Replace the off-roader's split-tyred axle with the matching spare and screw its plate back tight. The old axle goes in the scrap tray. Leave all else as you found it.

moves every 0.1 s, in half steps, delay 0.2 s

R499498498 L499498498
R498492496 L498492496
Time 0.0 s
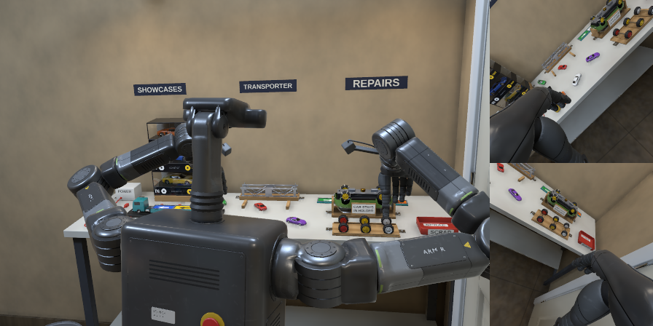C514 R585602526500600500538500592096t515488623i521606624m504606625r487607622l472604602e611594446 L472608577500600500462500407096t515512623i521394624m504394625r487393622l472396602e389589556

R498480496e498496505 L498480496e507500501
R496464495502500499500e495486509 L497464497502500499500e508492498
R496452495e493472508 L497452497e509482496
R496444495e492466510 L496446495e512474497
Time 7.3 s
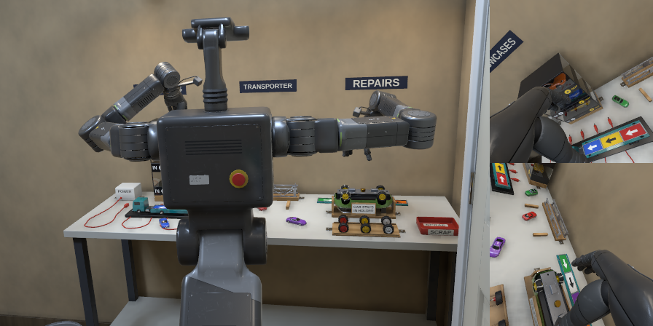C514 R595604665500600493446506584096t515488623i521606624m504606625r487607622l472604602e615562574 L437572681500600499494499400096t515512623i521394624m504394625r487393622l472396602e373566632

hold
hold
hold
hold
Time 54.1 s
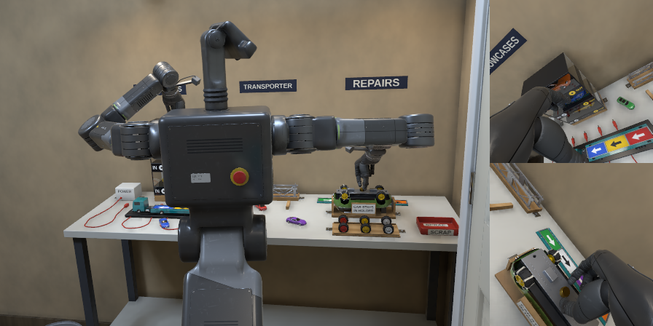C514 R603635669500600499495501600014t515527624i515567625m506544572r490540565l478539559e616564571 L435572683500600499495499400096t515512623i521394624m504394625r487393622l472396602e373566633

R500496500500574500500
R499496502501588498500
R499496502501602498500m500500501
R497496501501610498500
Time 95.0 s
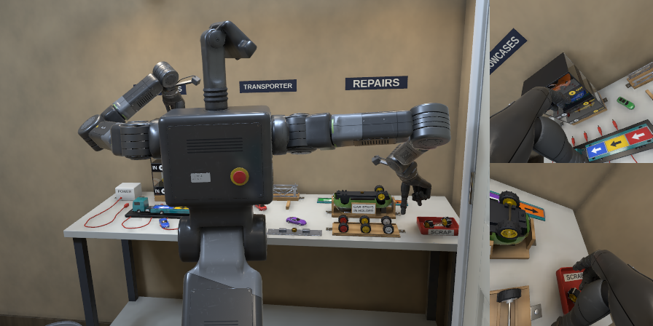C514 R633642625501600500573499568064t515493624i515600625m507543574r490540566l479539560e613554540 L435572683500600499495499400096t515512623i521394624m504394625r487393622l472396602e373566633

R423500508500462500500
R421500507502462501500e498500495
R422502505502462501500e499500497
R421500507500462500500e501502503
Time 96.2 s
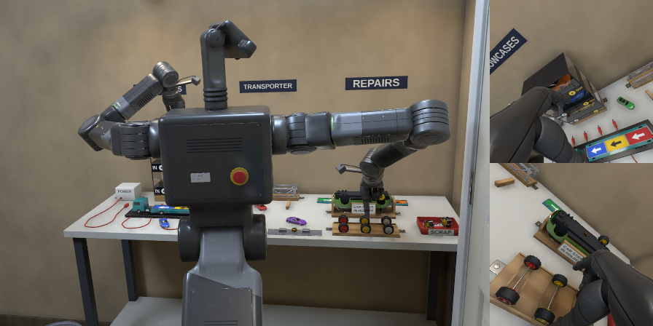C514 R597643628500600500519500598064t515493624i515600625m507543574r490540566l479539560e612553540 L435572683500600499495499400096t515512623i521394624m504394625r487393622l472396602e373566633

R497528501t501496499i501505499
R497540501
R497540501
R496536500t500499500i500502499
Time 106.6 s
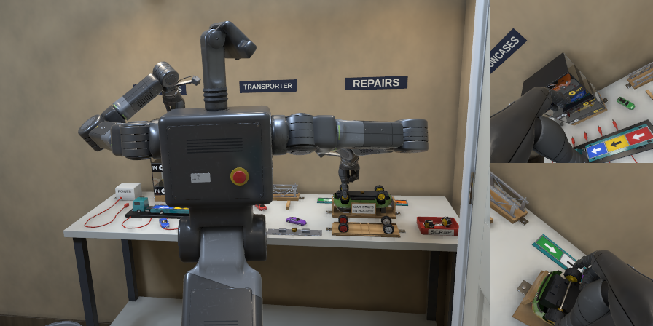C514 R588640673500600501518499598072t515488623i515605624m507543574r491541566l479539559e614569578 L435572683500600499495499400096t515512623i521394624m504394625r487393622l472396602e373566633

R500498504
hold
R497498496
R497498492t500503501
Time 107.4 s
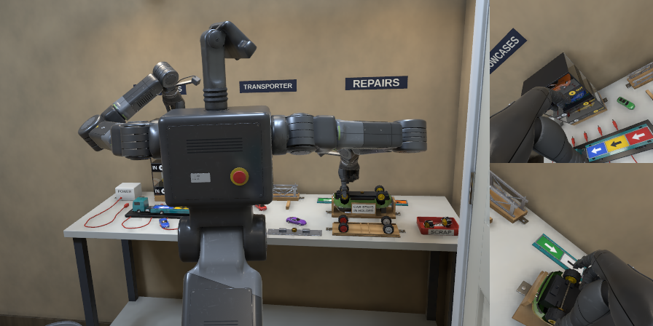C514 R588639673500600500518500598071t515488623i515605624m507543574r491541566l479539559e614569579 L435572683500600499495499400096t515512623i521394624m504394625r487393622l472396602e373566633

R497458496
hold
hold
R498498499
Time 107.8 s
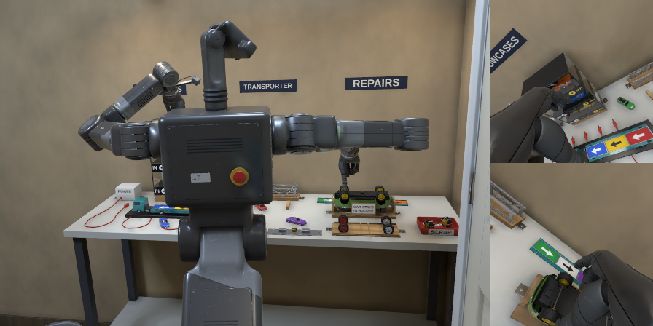C514 R588632672500600500518500598071t515488623i515605624m507543574r491541566l479539559e615567577 L435572683500600499495499400096t515512623i521394624m504394625r487393622l472396602e373566633

hold
R497498496500496500500t500502501i500497501
R491496491500484500500t500508501i500492501
R484496483500472500500t500511501i500489501
R479496479500462500500t500513501i500488501
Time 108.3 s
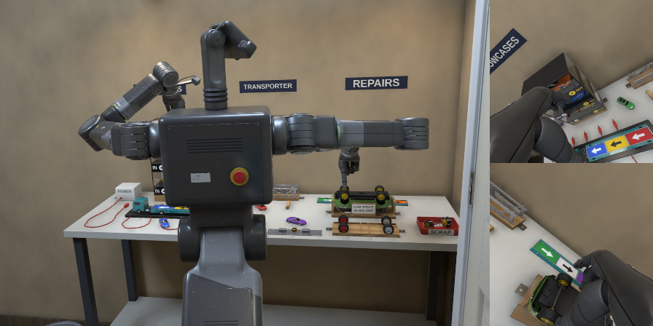C514 R587631672500600500516500599070t515489623i515603624m507543574r491541566l479539559e615567577 L435572683500600499495499400096t515512623i521394624m504394625r487393622l472396602e373566633

R478496476500460500500i500487500
R480496477500460500500i500488500
R477496478500460500500t500503498i500490499
R479496479500460500500t500508499i500488500
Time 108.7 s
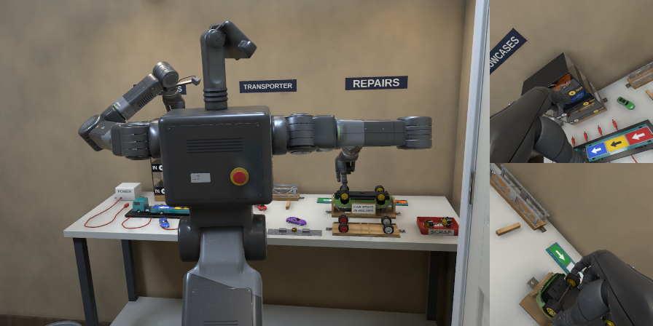C514 R584631668500600500491500600046t515504626i515587626m507543574r491541566l479539559e615566573 L435572683500600499495499400096t515512623i521394624m504394625r487393622l472396602e373566633

R479496479500460500500t500510500i500488500
R479496479500462500500t500511500i500495500
R477496478500462500500t500511500i500495500
R478496476500460500500t500510500
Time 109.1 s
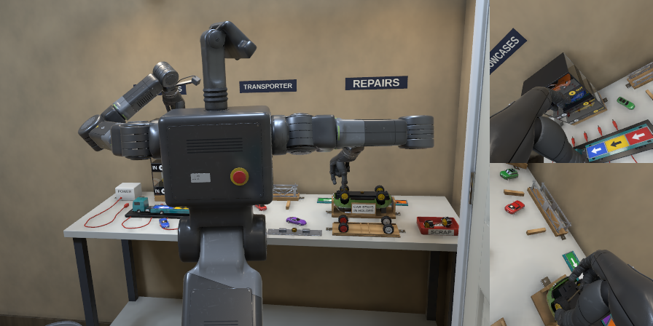C514 R580631664500600500465500594031t515512624i515572625m507543574r491541566l479539559e616565571 L435572683500600499495499400096t515512623i521394624m504394625r487393622l472396602e373566633

R478496476500460500500t500501500i500496500
R480498477500460500500t501511498i502485497m500500498r499500498l500500499
R479498479500460500500t500503500i499500500m499500500r499500500l500500501
R479496479500460500500t500508499i500495499m500500499r500500499l501500500
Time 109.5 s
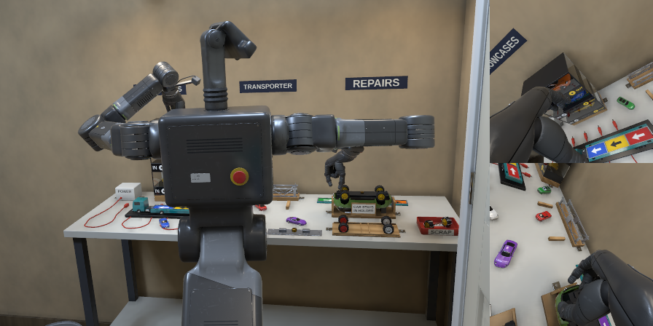C514 R576630660500600500441500581020t515521624i516568625m507543574r491541566l479539559e616565570 L435572683500600499495499400096t515512623i521394624m504394625r487393622l472396602e373566633

R479496479500460500500t499498501i498508502m500500501r500500501l500500501
R479496479500460500500i499505501
R477498478500460500500e500498513
R477498478500460500500
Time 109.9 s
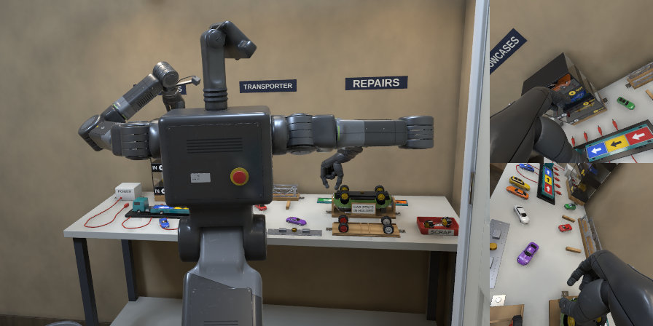C514 R572630656500600500422500562013t515526624i515566625m506543574r490540566l479539559e616565571 L435572683500600499495499400096t515512623i521394624m504394625r487393622l472396602e373566633

R479498479500460500500
R479502479500460500500
R477504478500462500500
R471510468500468500500
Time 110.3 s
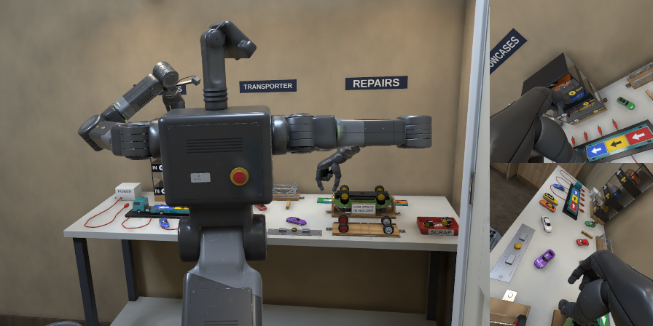C514 R568630651500600500406500535017t515524625i515569626m506543574r490540566l478539560e615566574 L435572683500600499495499400096t515512623i521394624m504394625r487393622l472396602e373566633

R462520458500476500500
R449540445500486500500
R440554436
R437562432
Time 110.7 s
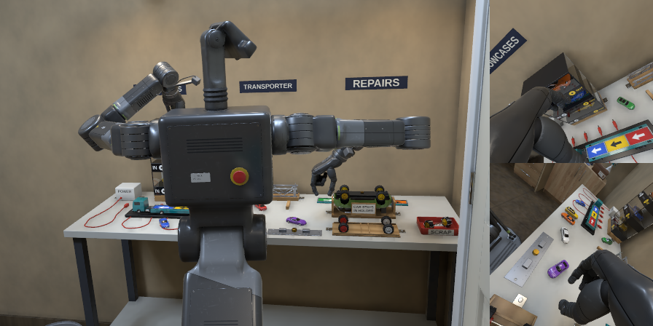C514 R562633645500600500402500519017t515524625i515569626m506543574r490540566l478539560e615566575 L435572683500600499495499400096t515512623i521394624m504394625r487393622l472396602e373566633

R441558437500500500500
R448552447
R460540459
R476520475
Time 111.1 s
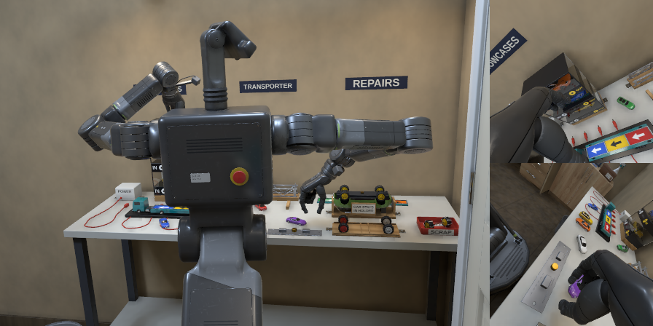C514 R550645633500600500402500518017t515524625i515569626m506543574r490540566l478539560e615568573 L435572683500600499495499400096t515512623i521394624m504394625r487393622l472396602e373566633

hold
hold
R500498500
hold
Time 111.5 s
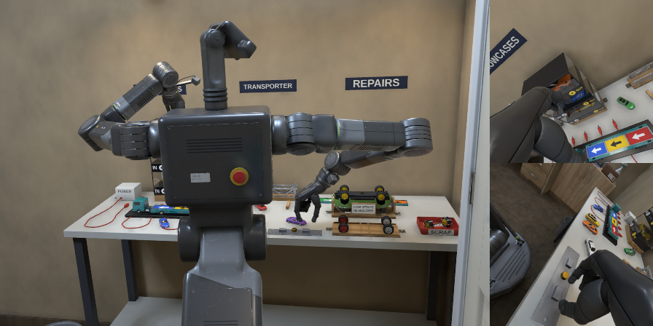C514 R546649628500600500402500518017t515524625i515569626m506543574r490540566l478539560e615569573 L435572683500600499495499400096t515512623i521394624m504394625r487393622l472396602e373566633

hold
hold
R500500500
R500502500
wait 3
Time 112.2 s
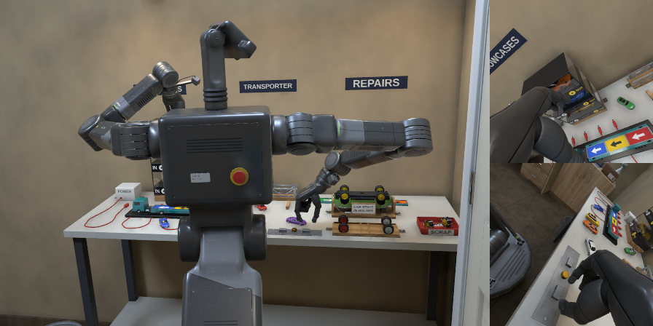C514 R546650628500600500402500518017t515524625i515569626m506543574r490540566l478539560e615569573 L435572683500600499495499400096t515512623i521394624m504394625r487393622l472396602e373566633

R498518499
R497536501
R496544498
R496538498
R498524499
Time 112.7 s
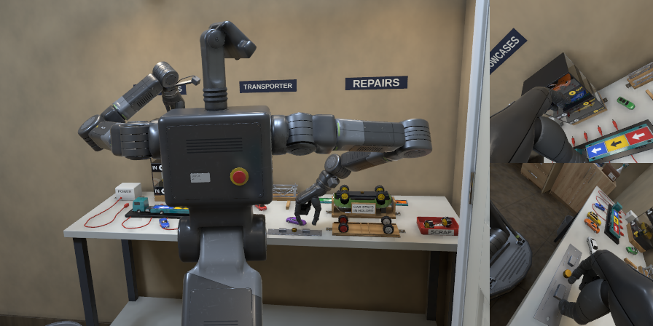C514 R546653628500600500402500518017t515524625i515569626m506543574r490540566l478539560e615571574 L435572683500600499495499400096t515512623i521394624m504394625r487393622l472396602e373566633

hold
hold
hold
Ri500501500
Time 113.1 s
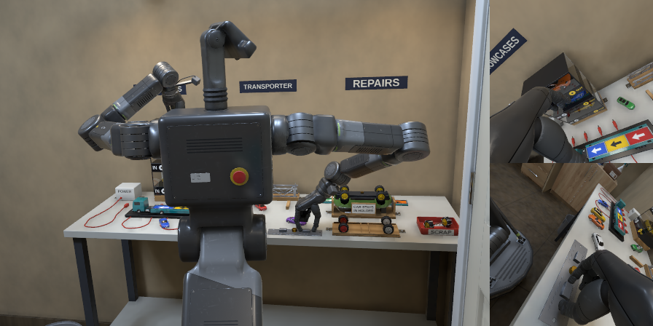C514 R546659628500600500402500518017t515524625i515569626m506543574r490540566l478539560e614573576 L435572683500600499495499400096t515512623i521394624m504394625r487393622l472396602e373566633

Rt500507500i500494500
R498500499501500503500t501508499i501493499m500500499r500500499l501500499
Rt501514497i502487497m500500497r500500497l501500497
R500502500t501515495i502485495m500500497
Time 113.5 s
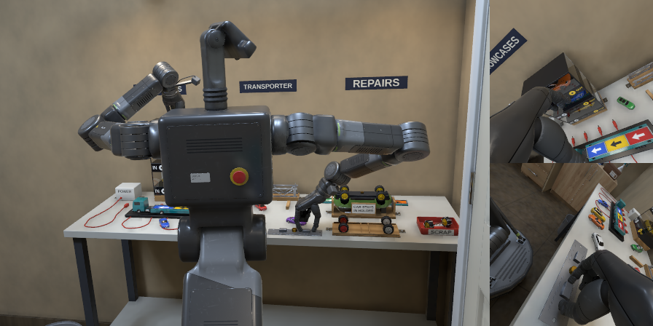C514 R546659628500600500402499518014t515527625i515567626m506543574r490540566l478539560e614573576 L435572683500600499495499400096t515512623i521394624m504394625r487393622l472396602e373566633

Ri502485495m500500497r500500497l501500497
R498500499t501515496i502484495m500500497r500500497l501500498
R498498499m500500497l500500498
R500496500499500502500m500500497r500500497l500500498
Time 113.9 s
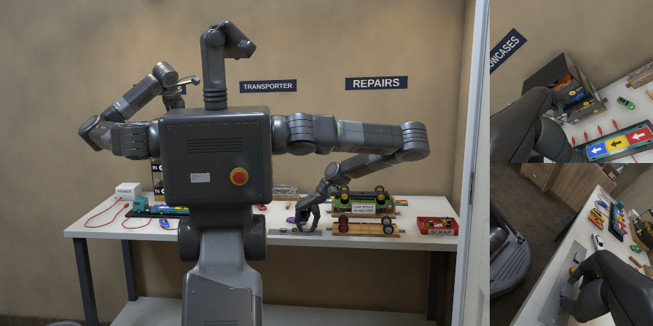C514 R546659628499600501402499518010t515529624i515565625m507543570r490540563l479539556e614573576 L435572683500600499495499400096t515512623i521394624m504394625r487393622l472396602e373566633

R500492500
R500490500m500500497r500501497l500501498
R498486499
R498484499m500500497r500501498l500501498
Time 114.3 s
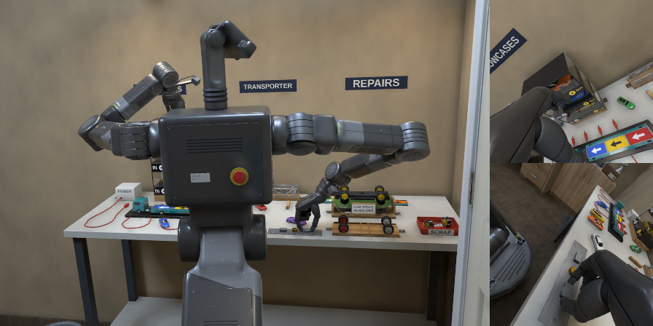C514 R546658628498600500402498518010t515529624i515565625m507543567r490540560l479540554e614573576 L435572683500600499495499400096t515512623i521394624m504394625r487393622l472396602e373566633

R498482499
R498478499m500501498r500501498l500501498
R498480499
hold
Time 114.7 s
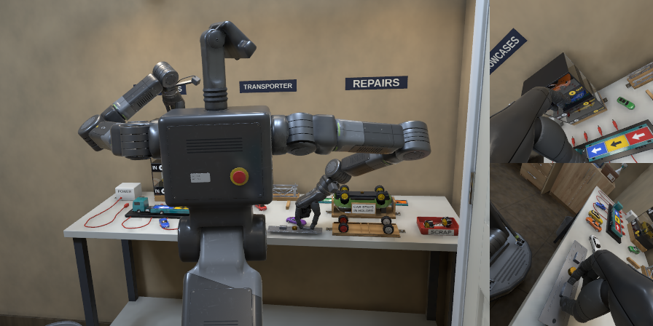C514 R546655628498600500402498518010t515529624i515565625m507544564r490541557l478541552e615571575 L435572683500600499495499400096t515512623i521394624m504394625r487393622l472396602e373566633

Rr499501499
hold
hold
R498472499
R498442499
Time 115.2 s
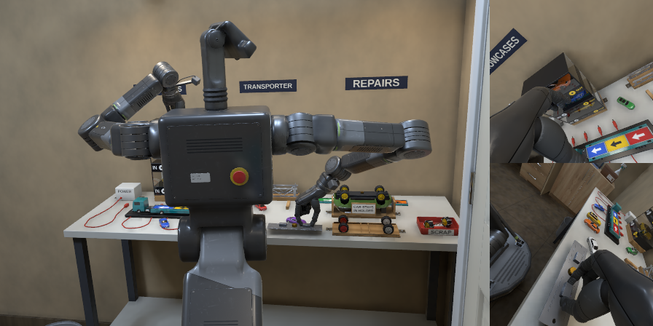C514 R546654628498600500402498518010t515529624i515565625m507544563r490542556l478542551e615571574 L435572683500600499495499400096t515512623i521394624m504394625r487393622l472396602e373566633

R498414499
R500402500501500498500
R510396507
R525404516
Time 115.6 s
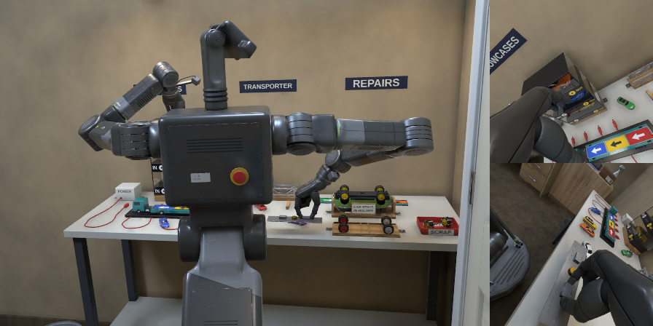C514 R546642629498600500402498518010t515529624i515565625m507544563r490542556l478542551e616566570 L435572683500600499495499400096t515512623i521394624m504394625r487393622l472396602e373566633

R552432531
R573466546500502500500
R589488555
R592498559
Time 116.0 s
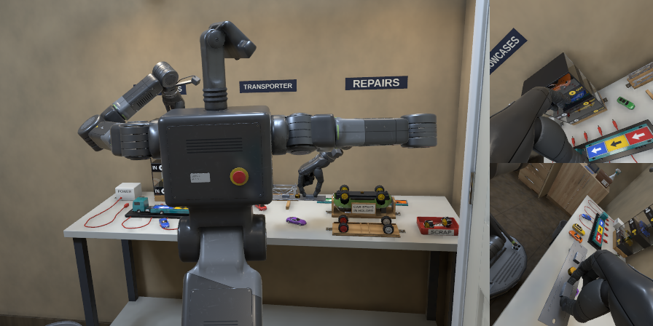C514 R551627632499600501402499518010t515529624i515565625m507544563r490542556l478542551e616563567 L435572683500600499495499400096t515512623i521394624m504394625r487393622l472396602e373566633

R592502559
R591502556501500498500
R591500556e498504537
R591500556
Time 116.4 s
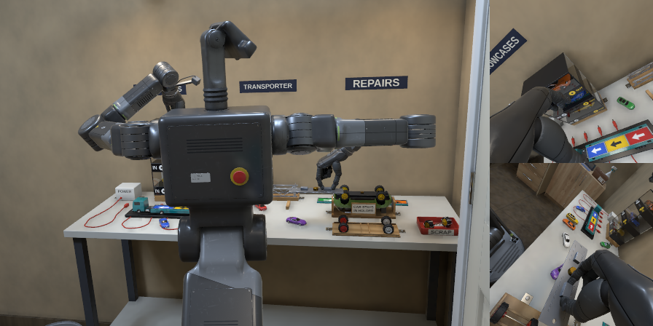C514 R569626643498600501402498518010t515529624i515565625m507544563r490542556l478542551e616564569 L435572683500600499495499400096t515512623i521394624m504394625r487393622l472396602e373566633

R591500556
R591502556499502497500
R591500556
R591500556502502496500
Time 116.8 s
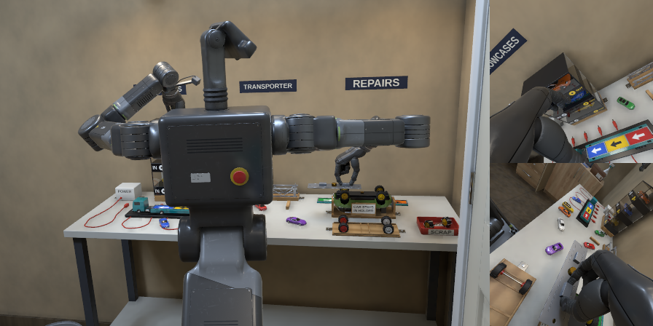C514 R589626655499600501402498518010t515529624i515565625m507544563r490542556l478542551e614566580 L435572683500600499495499400096t515512623i521394624m504394625r487393622l472396602e373566633

R587500555
R581502549
R558512536
R538520522
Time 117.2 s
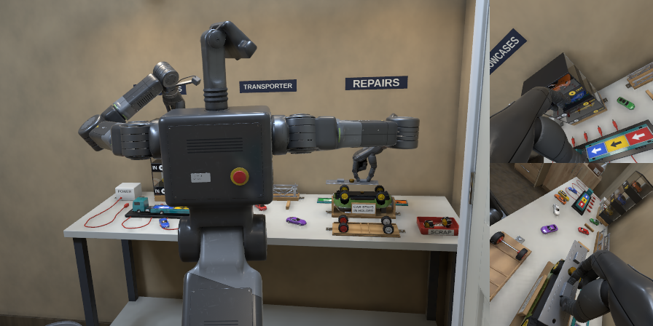C514 R607627667499600502402499519010t515529624i515565625m507544563r490542556l478542551e609570595 L436572683500600499495499400096t515512623i521394624m504394625r487393622l472396602e373566633

R515514510
R506504501
hold
hold
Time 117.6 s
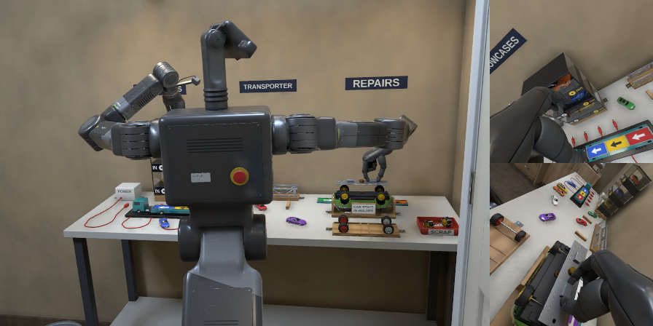C514 R614630671500600502402499519010t515529624i515565625m507544563r490542556l478542551e606571602 L435572683500600499495499400096t515512623i521394624m504394625r487393622l472396602e373566633

hold
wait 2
R496496498
hold
hold
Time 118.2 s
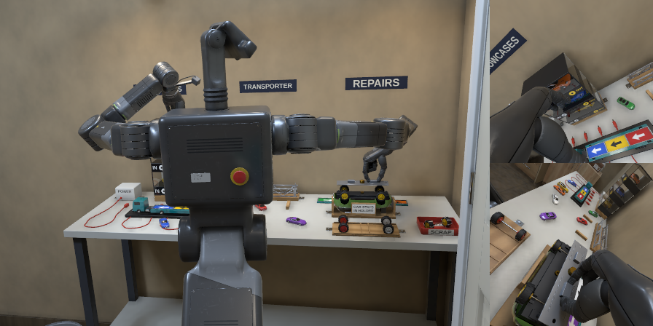C514 R615630671500600502402500520010t515529624i515565625m507544563r490542556l478542551e606571602 L435572683500600499495499400096t515512623i521394624m504394625r487393622l472396602e373566633

R496496489498500499500
R493498481496500498500
R492500479495500496500
R493502481
R495504487498500499500
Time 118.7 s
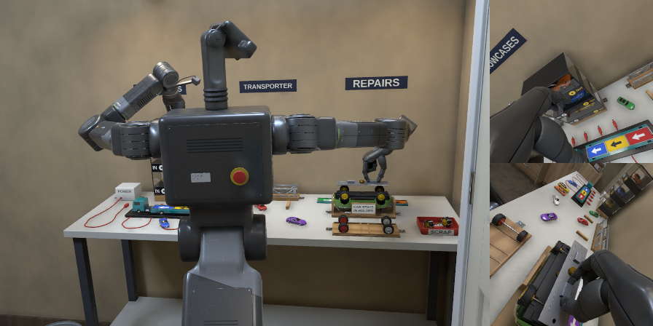C514 R614630670501600500402501520010t515529624i515565625m507544563r490542556l478542551e607571600 L435572683500600499495499400096t515512623i521394624m504394625r487393622l472396602e373566633

R496508494
R496510498
R496512498
hold
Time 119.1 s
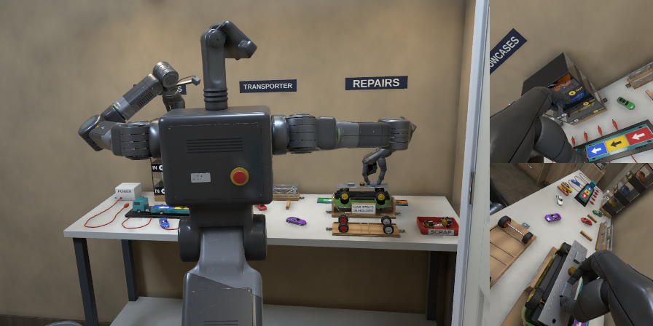C514 R614632667502600499402502520010t515529624i515565625m507544563r490542556l478542551e608572598 L435572683500600499495499400096t515512623i521394624m504394625r487393622l472396602e373566633

hold
hold
hold
hold
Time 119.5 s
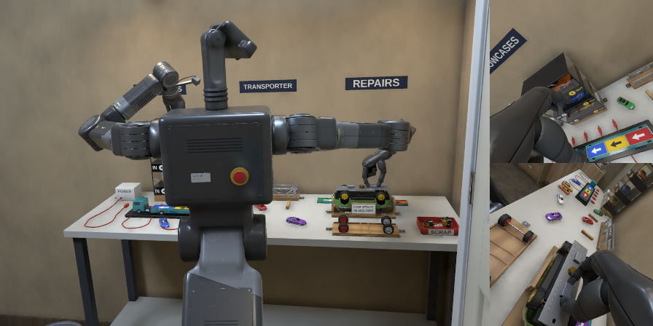C514 R613634667502600498402502520010t515529624i515565625m507544563r490542556l478542551e608572598 L436572683500600499495499400096t515512623i521394624m504394625r487393622l472396602e373566633

R500500500
R500502500
R499504497
R499504497
R499502497
hold
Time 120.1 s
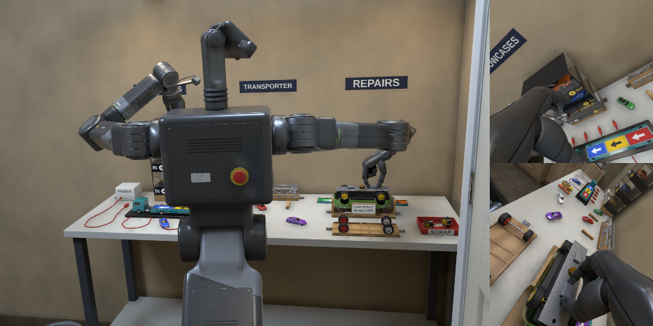C514 R614634667502600499402502519010t515529624i515565625m507544563r490542556l478542551e607573598 L435572683500600499495499400096t515512623i521394624m504394625r487393622l472396602e373566633

hold
R499500497501500503500
R499502497502500505500
R499506497
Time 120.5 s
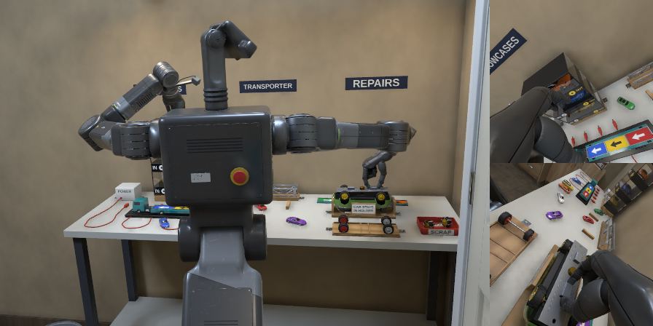C514 R614635667501600499402502520010t515529624i515565625m507544563r490542556l478542551e607573598 L435572683500600499495499400096t515512623i521394624m504394625r487393622l472396602e373566633

R496510498
hold
hold
hold
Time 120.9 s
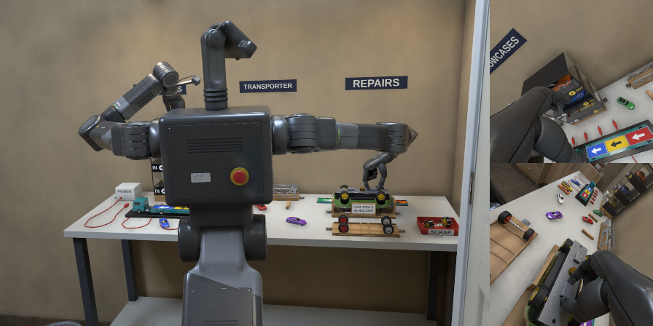C514 R614637667499600499402500519010t515529624i515565625m507544563r490542556l478542551e607574599 L435572683500600499495499400096t515512623i521394624m504394625r487393622l472396602e373566633

Rt502512497i502489497
Rt501504499i501496499
Rt500499500i500501500
Ri500501500
Rt500498500i500502500
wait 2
Rt500499500m500500502r500499502l500499501
Rt500499500m500499506r501497503
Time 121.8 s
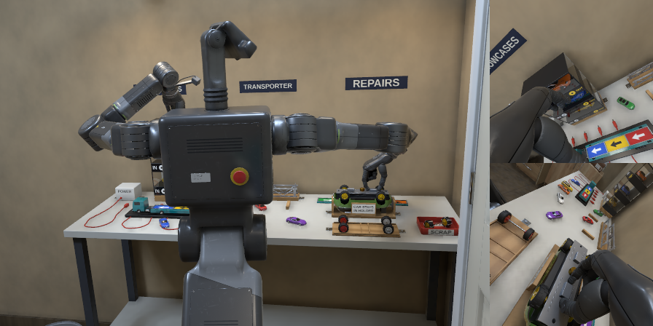C514 R614637667499600499402500519015t515526624i515568625m507544563r490542556l478542551e607574599 L435572683500600499495499400096t515512623i521394624m504394625r487393622l472396602e373566633

Rm500498507r500499506l500499504
Rt500499500m500499507r500499504l501499503
Rm500500502l501499506
Rm500500502r500501504
Rm499500502r500501504l501499504
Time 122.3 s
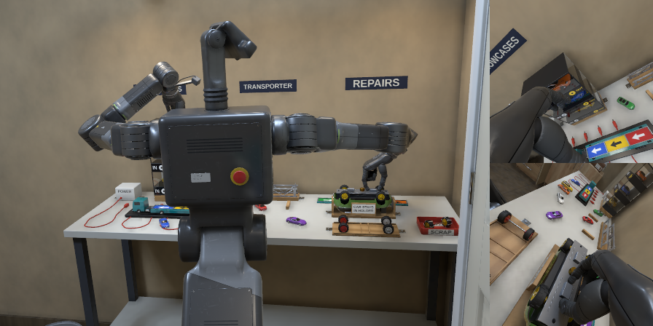C514 R614637667499600499402500520015t515526624i515568625m507543570r490540561l478540554e607574599 L435572683500600499495499400096t515512623i521394624m504394625r487393622l472396602e373566633

R499494497l500500502
R499480497m500501502r500500502e504486497
R499468497500498500500r500499501
R494466499500490500500
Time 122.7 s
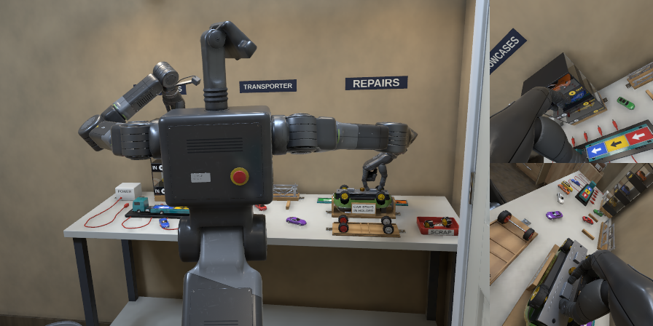C514 R614637667499600499402500519015t515525624i515568625m506543573r490541565l479539559e607573599 L435572683500600499495499400096t515512623i521394624m504394625r487393622l472396602e373566633

R485476499500480500500
R479488503500472500500
R476494504501466498500
R473496505501464498500
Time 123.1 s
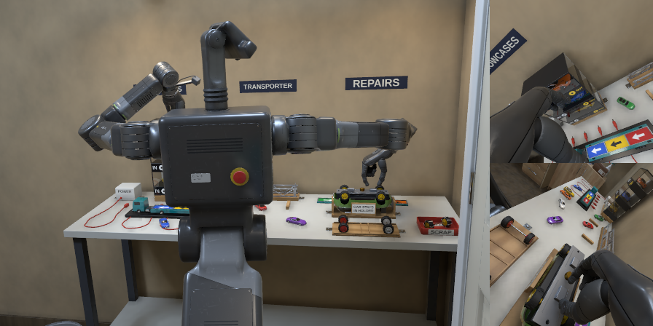C514 R613632667499600499401499513016t515525624i515568625m507543574r490540566l478539559e607572600 L435572683500600499495499400096t515512623i521394624m504394625r487393622l472396602e373566633

R472498502500464500500
R473498501500464500500
R475498501500464500500
R477504502501470498500
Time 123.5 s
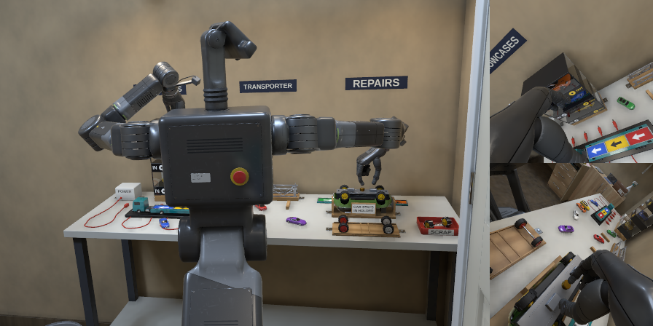C514 R608632668500600500401500490016t515525624i515568625m507543574r490540566l478539559e603572606 L435572683500600499495499400096t515512623i521394624m504394625r487393622l472396602e373566633

R481514502500478500500
R489524499500488500500
R496526498
R499516497
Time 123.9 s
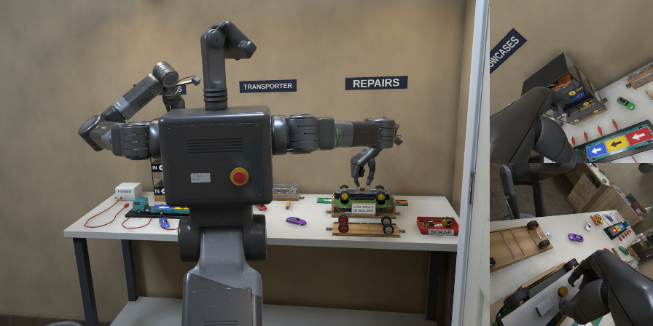C514 R604634669500600500405500468016t515525624i515568625m507543574r490540566l478539559e599574611 L435572683500600499495499400096t515512623i521394624m504394625r487393622l472396602e373566633

R496506498
hold
hold
R499496497
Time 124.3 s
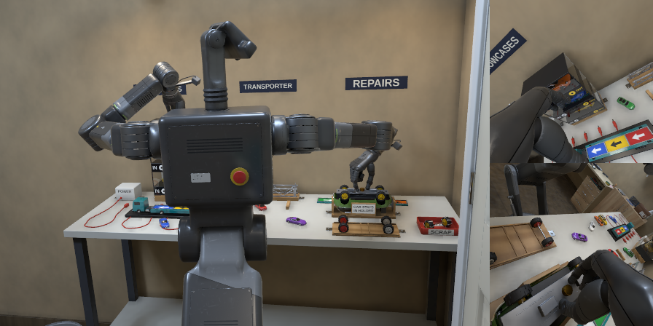C514 R604637669500600500405500467016t515525624i515568625m507543574r490540566l478539559e599575611 L436572683500600499495499400096t515512623i521394624m504394625r487393622l472396602e373566633

hold
hold
R499496497
hold
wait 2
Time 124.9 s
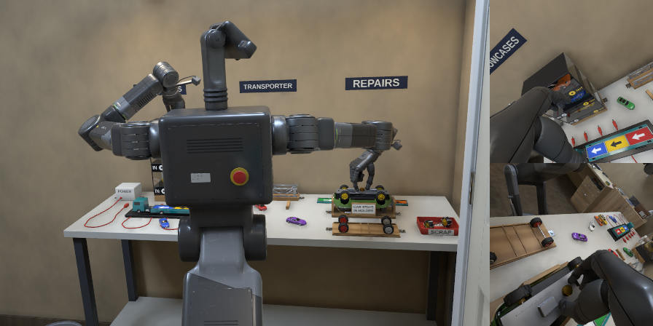C514 R604637669500600500405500468016t515525624i515568625m507543574r490540566l478539559e599575611 L435572683500600499495499400096t515512623i521394624m504394625r487393622l472396602e373566633

Rt500505500i500495500
hold
R498498499500504500500i500495500
R498496499500508500500t500504500i500495500
R499496497500520500500i500495500
R497496496500536500500t500504500i500499500e525492461
